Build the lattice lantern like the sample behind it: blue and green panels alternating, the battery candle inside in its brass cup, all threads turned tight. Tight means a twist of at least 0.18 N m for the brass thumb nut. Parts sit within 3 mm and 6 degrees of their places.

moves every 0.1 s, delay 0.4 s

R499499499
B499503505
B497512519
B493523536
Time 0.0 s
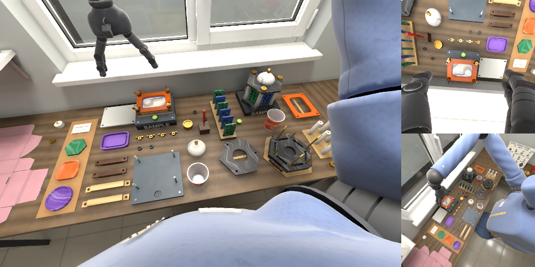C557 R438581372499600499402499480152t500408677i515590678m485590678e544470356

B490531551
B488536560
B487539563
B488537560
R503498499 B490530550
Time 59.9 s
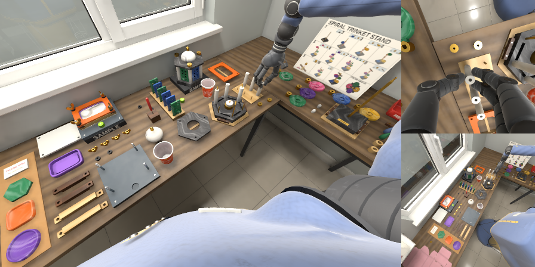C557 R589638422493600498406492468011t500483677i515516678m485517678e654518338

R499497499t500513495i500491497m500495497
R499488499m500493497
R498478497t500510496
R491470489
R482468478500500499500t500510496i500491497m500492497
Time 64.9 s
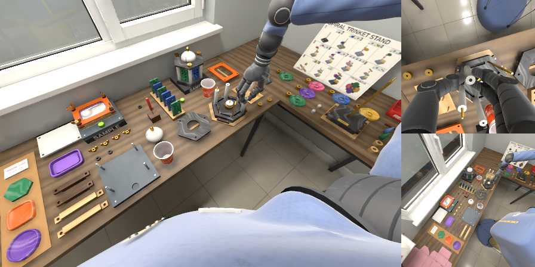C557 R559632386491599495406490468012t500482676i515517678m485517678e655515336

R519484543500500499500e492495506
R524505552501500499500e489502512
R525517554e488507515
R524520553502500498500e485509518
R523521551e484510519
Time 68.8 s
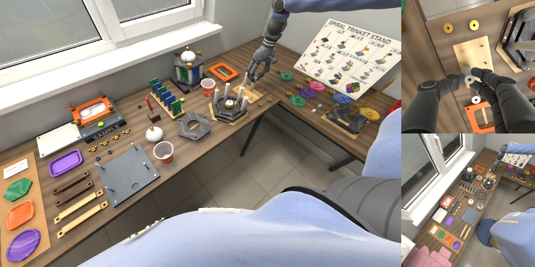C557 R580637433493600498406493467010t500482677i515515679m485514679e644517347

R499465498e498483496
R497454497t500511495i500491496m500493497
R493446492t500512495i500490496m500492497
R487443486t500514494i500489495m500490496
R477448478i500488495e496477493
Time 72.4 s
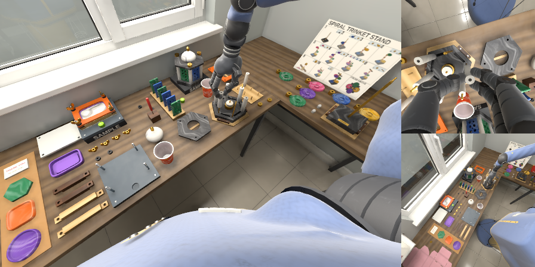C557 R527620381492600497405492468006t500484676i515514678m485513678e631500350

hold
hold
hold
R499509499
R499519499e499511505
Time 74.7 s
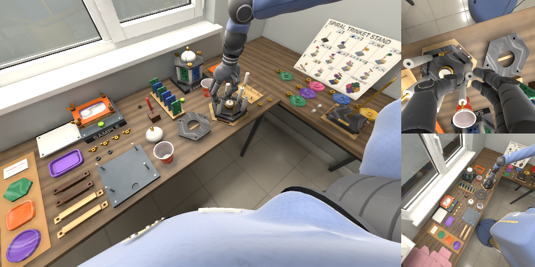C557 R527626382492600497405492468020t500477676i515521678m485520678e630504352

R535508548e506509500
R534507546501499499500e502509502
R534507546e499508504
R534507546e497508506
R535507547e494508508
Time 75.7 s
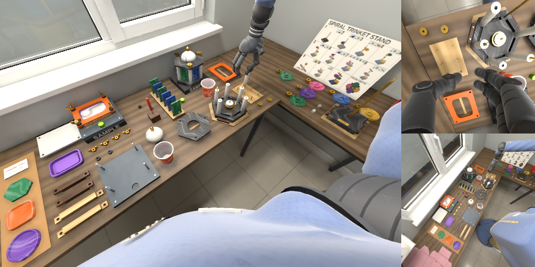C557 R560623427492600496406491467025t500475676i515523678m485523678e635505349

R505510508e497514507
R501508502e500516506
R500506500501500499500e502515504
hold
hold
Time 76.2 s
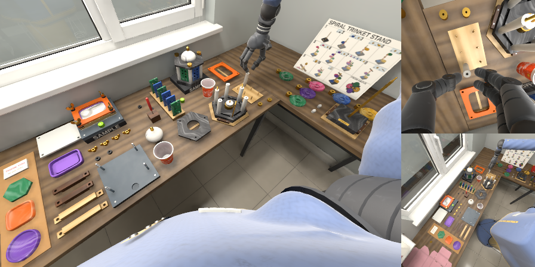C557 R572628442492600497406492467025t500475676i515523678m485523678e631508353

hold
hold
hold
hold
hold
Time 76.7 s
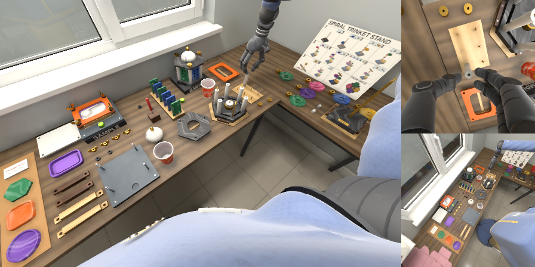C557 R572631443493600498406493467025t500475676i515523678m485523678e631513354

R499506499
R499513499
R499515499
R499512499
R499507499
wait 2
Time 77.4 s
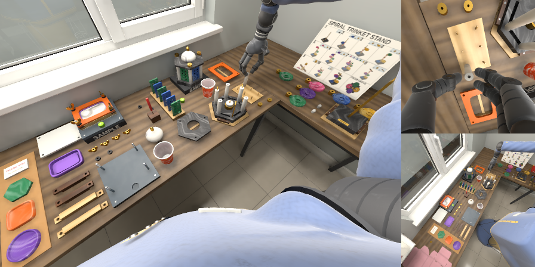C557 R572635443493600497406493467025t500475676i515523678m485523678e631514355

hold
Rt500504500i500495500m500495500
hold
Rt500504500i500495500
Rt500504500i500494500m500495500
Rt500504500i500495500m500495500
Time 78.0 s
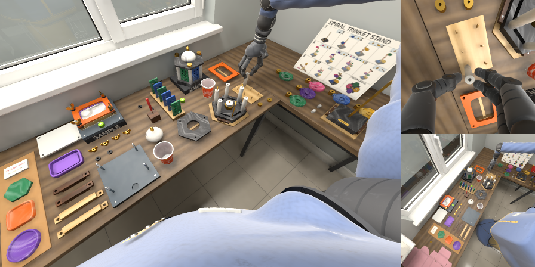C557 R572638443493600498406493467025t500475676i515523678m485523678e631517356

Rt500504500i500494500m500495500
Rt500504500i500494500m500495500
Rt500499500i500499499m500495500
Rt500501500i500498499m500499500
Rt500507497i500494497m500497498
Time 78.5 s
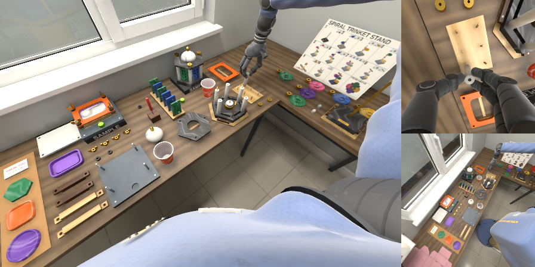C557 R572638443493600498406493467011t500482676i515515678m485516678e631517356

Rt500513495i500490497m500494497
hold
R499492499t500510496i500491497m500493497
R499483499
R499470498
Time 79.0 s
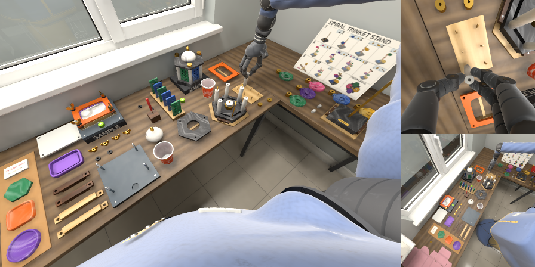C557 R572638443493600498406493467009t500482677i515514678m485513678e631517356

R499457496e499483495
R497448490t500511496i500490496m500492497e501476491
R493444480t500512495i500489496m500491497e505474487
R487448467t500514494i500488495m500490496e510478484
R482458455e515484482
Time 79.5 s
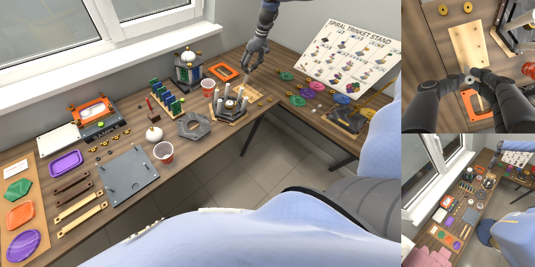C557 R572632443493600498406493467007t500483676i515513679m485513678e632514354

R478471447e517489482
R476481442e517493483
R475489440e516499486
R475493439e515502488
R475496438e513501489
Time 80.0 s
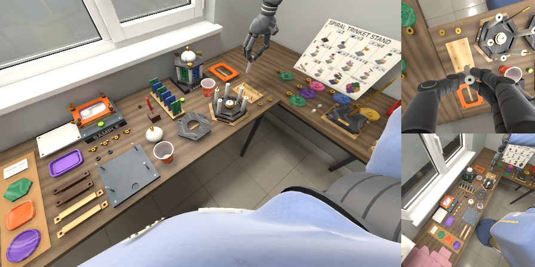C557 R566603427493600499406493467006t500484676i515513678m485512678e638501345

R474497438e510501491
R476498442e506494491
R480499452e501486491
R484502463e501490494
R489504475e503500498
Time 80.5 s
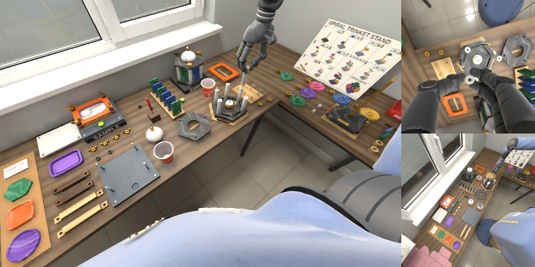C557 R553599395494600499406494467006t500484676i515513678m485512678e647498337

R494505486e502505501
R497506494t500511495i500490496m500492497e502506502
R498505497t500509497i500492497m500494498e502505501
hold
hold
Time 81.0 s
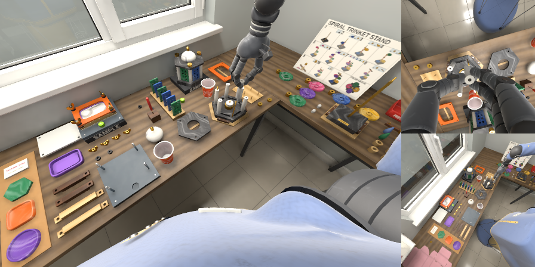C557 R545600375494600499406493467006t500484676i515513678m485512678e647493334

Rt500510496
hold
hold
R499499499500501500500
hold
R499498498500500500500
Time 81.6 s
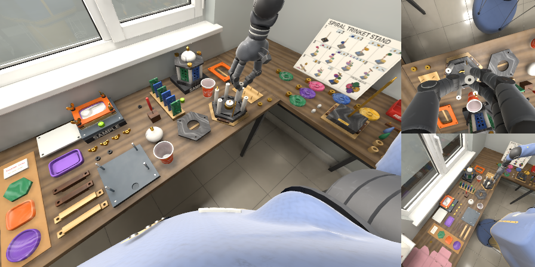C557 R544602374493600498406493467007t500483676i515513678m485513678e647494334

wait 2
R499499499
R498500499499500500500
R498502499
R498503499
R499503499
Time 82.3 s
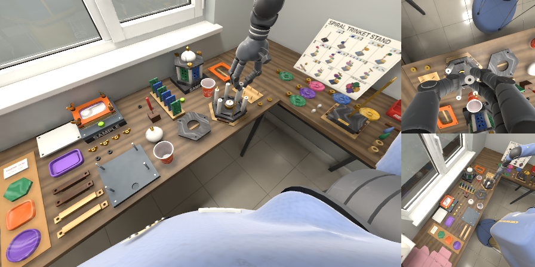C557 R544602374493600498406493468007t500483676i515513678m485513678e647494334

R499503499
R499502499
hold
hold
hold
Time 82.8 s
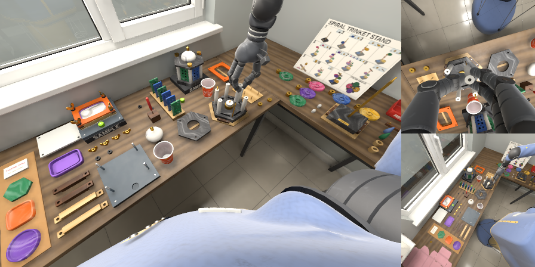C557 R544604374493600497406492468007t500483676i515513678m485513678e647495335

R500509498
R499520498
R499530499e498514509
R499535499i500491496m500493497e498516510
R499537498t500511495e499520510
R499536498t500513495i500489496m500492497e500520509
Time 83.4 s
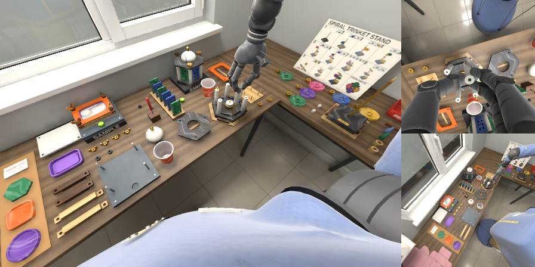C557 R544606374493600497406492468007t500483676i515513678m485513678e647496336

R500529498t500514494i500488495m500491496
R500521498
R500510499
R499502499t500512495i500490496m500493497
Rt500510496i500491497m500494498
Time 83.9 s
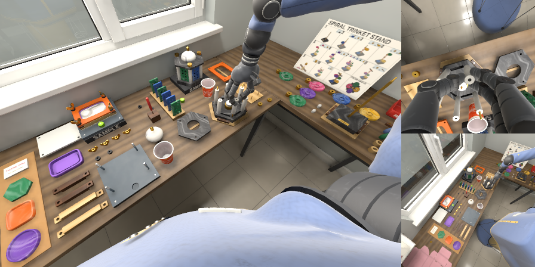C557 R544626374493600496406492468006t500484676i515513678m485513678e645504341

Rt500509496i500492497
Rt500507497i500494497m500495498
Rt500502499i500498499m500498499
R499499499500501499500t500499500i500501500m500501500
Rt500498500i500502500m500502500
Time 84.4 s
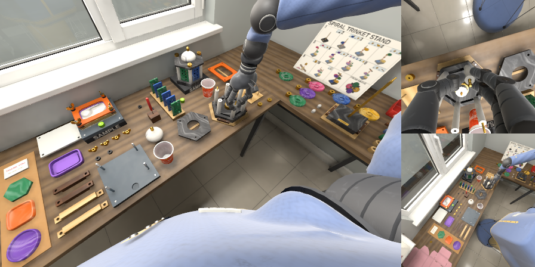C557 R544632374493600497406492468006t500484676i515513678m485513677e645508343

R499498499500499500500t500497500i500503500m500503500
R500489499500497500500t500497500i500503500m500504500
R499478499500494500500i500503500
R496463499501487500500t500499500i500504500m500503500e499481492
R490456499501478500500i500503500e492474494
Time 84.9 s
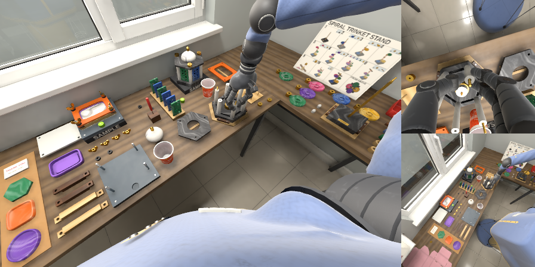C557 R544632374494600496405493469010t500482676i515515678m485514678e644508344

R472466502501470499500e473475509
R454484504501464499500m500501500e453478524
R443499506500460499500
R441506506500458499500
R441509506500457500500e437493530
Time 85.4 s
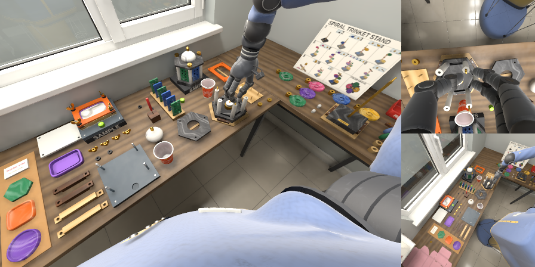C557 R541616374494600496417493445017t500479676i515519678m485518678e643500341

R440508505500457500500e436492526
R441508504500458501500e436495522
R441508505500458501500e436497518
R442508505499462501500e437499515
R444508504499466501500e440501512
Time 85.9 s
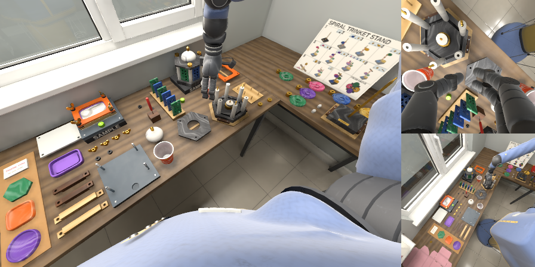C557 R511617378500600494480494402018t500479676i515520678m485519678e612490356

R454507504500474501500e452502508
R466507503500482501500e464504505
R479508501500488501500
R490510500500493501500
R496509500
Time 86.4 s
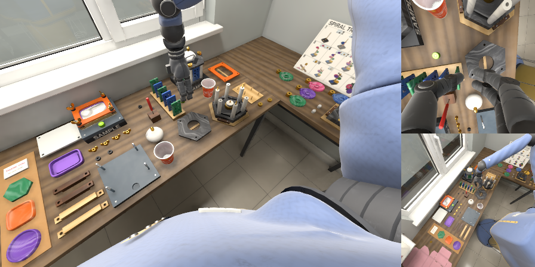C557 R482622380504600493544492411018t500479676i515520678m485519678e575487365

R499506500
R499502499
hold
hold
hold
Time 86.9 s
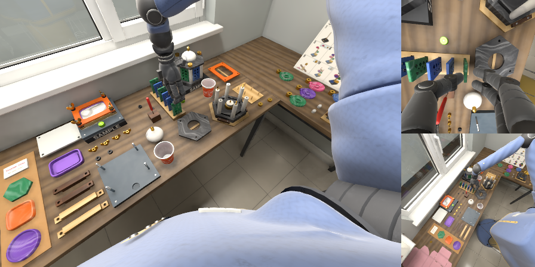C557 R472628381504600493562492422018t500479676i515520678m485519678e563490367

hold
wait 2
R499505500
R499512500
R499515500
R499513499
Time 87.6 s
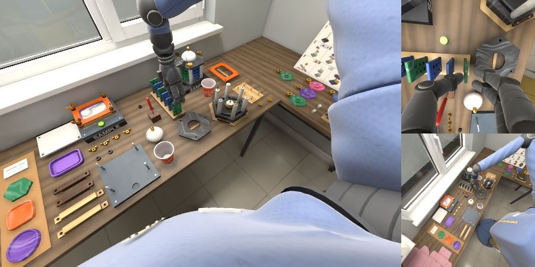C557 R472628381504600493562492422018t500479676i515520678m485519678e563490368

R499507498
hold
hold
hold
Rt500504500i500495499m500497500
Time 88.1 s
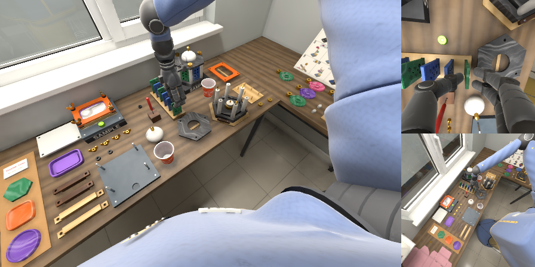C557 R472635382504600493562492422018t500479676i515520678m485519678e562494370

Rm500496500
Rt500504500i500495499
Rt500504500i500496500m500496500
Rt500504500i500496500m500496500
Rt500504500m500496500
Rt500499500i500496500m500496500
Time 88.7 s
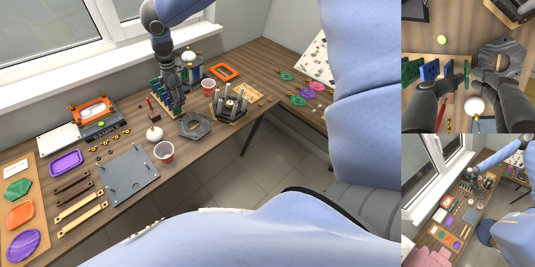C557 R472635382504600493562492422013t500482676i515517678m485517678e562495370

Rt500503499i500498499m500498499
Rt500509496i500495497m500495497
Rt500515493i500492496m500492496
R499497499i500491496m500491496
R500488499i500490496
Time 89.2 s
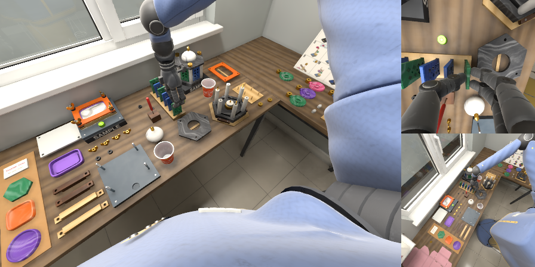C557 R472635382504600493562492422005t500485677i515513678m485513678e562495370

R502478500
R512467504e514480490
R525461509e526476487
R539461515e537477485
R548465518
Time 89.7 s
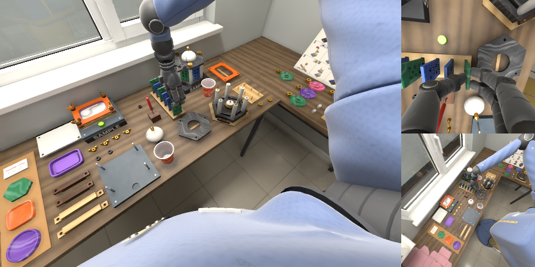C557 R472634382504600493562492422003t500487676i515512677m485512677e563494369

R552466519
R552467520
R552467520e538485481
R552467520e535484479
R553468519e533487479
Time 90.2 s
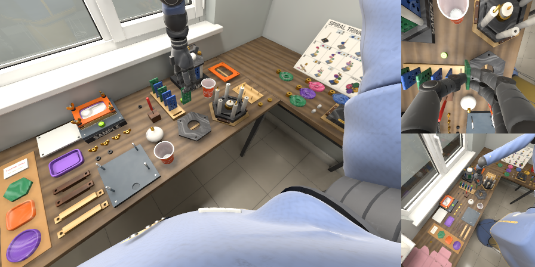C557 R488615388504600494562493422003t500487676i515512677m485512677e579481362

R551474519e530492482
R542492516e523501491
R530511512e514509501
R515520506e506512506
R504518502
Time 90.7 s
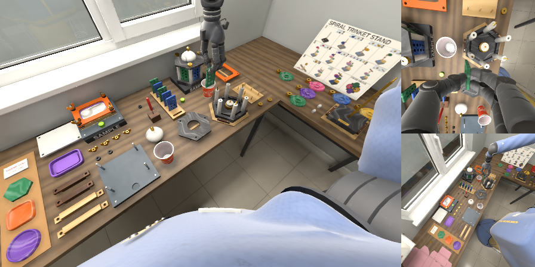C557 R517598400503600494562493422003t500487676i515512677m485512677e602473350

R500511499
R499506498e504513507
R500503498e505512506
hold
hold
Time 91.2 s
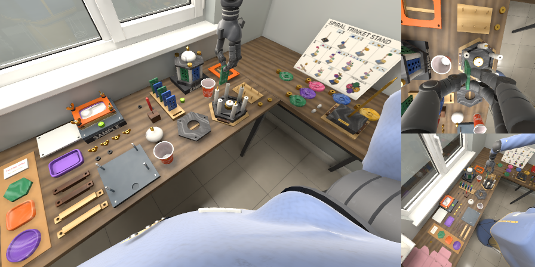C557 R531602405504600493562492422003t500487676i515512677m485512677e610476349

hold
hold
hold
hold
R498501498500501499500
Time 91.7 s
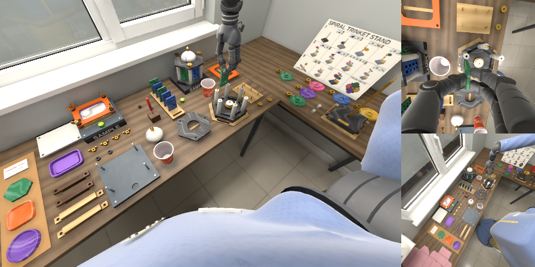C557 R531605405504600494562492422003t500487676i515512677m485512677e611479350

R498505498499501499500
R498507498499501499500
R499509498
R499516499
R500525499
R499531499e505531515
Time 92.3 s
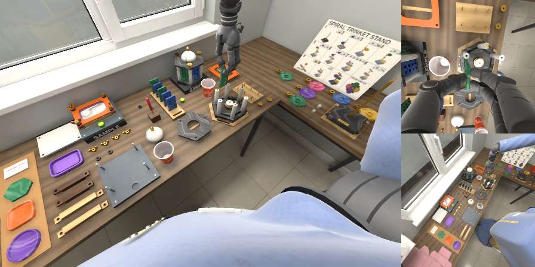C557 R531606405505600493561492421003t500487676i515512677m485512677e610480351

R499533498e507535515
R499529498e503527512
R499521498
R499509499
hold
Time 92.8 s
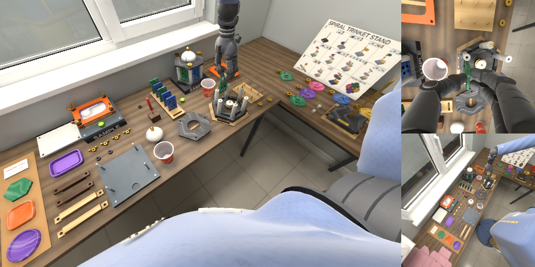C557 R531617405505600492561491421003t500487676i515512677m485512677e610488356

R499498499
hold
hold
hold
hold
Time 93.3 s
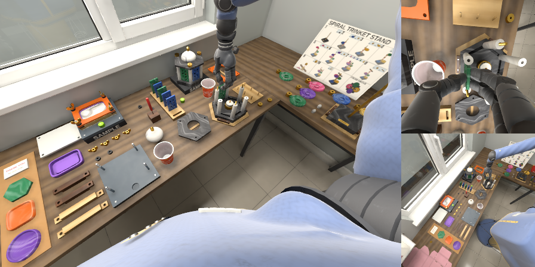C557 R531627405505600492561491421003t500487676i515512677m485512677e611495359

hold
R500500499499499500500
R500501499
R500503499
R499503499
R499503499
R499503499
R500503498
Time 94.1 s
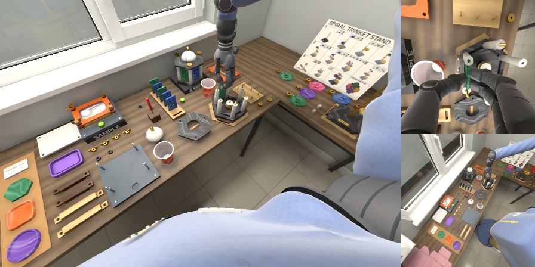C557 R531628405505600492561490422003t500487676i515512677m485512677e610496359

R500503498
R499503499
R499502499
hold
hold
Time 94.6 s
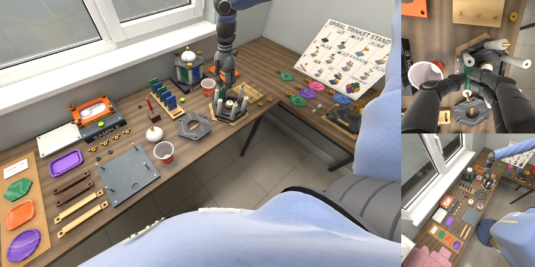C557 R531630405505600492561490422003t500487676i515512677m485512677e610497360

R499499499500501500500t500509496i500493497m500492497
Rt500503499i500497499m500497499
Rt500499500i500501500m500501500
R500497499t500498500i500502500m500502500
R499488499500499500500t500497500i500504500m500504500
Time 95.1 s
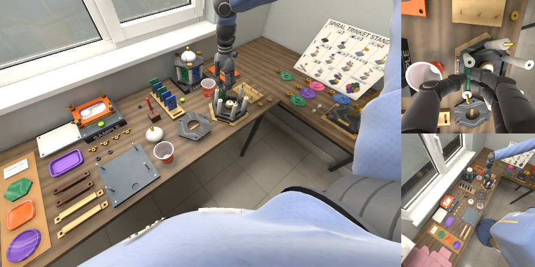C557 R531632405505600492561490422002t500487675i515512677m485512677e610498361

R498475499t500497500i500504500m500504500
R493459497t500497500e498479491
R485450495t500497500i500503500m500503500e492474491
R467460492501500500500t500497500e479480499
R450479489i500502501e465491509
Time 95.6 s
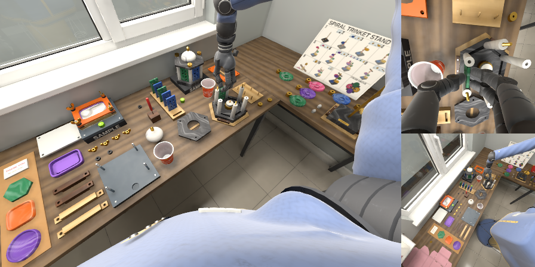C557 R531630405505599491561490421007t500484676i515514677m485515677e611498360

R440499487m500501501e456501516
R438510487t500499501e453507518
R438515485e453511518
R439514484501499501500e453511516
R439514485
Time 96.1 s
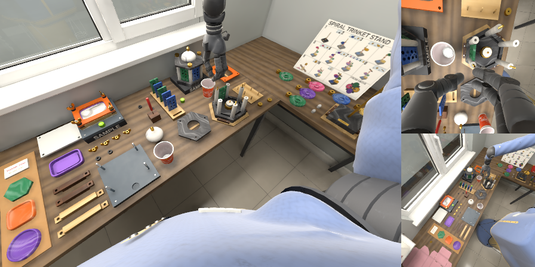C557 R517611402505600493561491422016t500480676i515519677m485519677e602487359

R439514486501500501500
R448514487
R459513490
R473511493e477510505
R485510496
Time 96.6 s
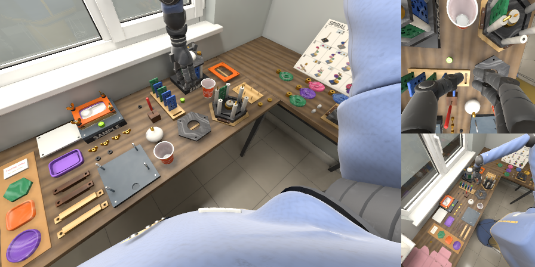C557 R484618395505600493562491422018t500479677i515520678m485520678e575490367

R493508497
R498507498
hold
R500500499
hold
